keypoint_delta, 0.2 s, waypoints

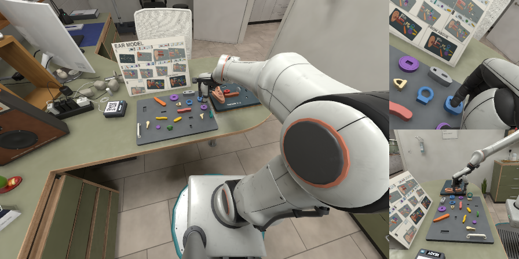R 41 514 564, -12 99 0, -19 -2 98, 22, tips 21 36 176, 21 97 178, 9 61 105, -14 57 94, -30 55 84. Camera 602, 0 83 56, 100 0 0

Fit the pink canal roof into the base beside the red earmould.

R421511469503501504504502495t500500500i500499500m500500500r500500500l500500500
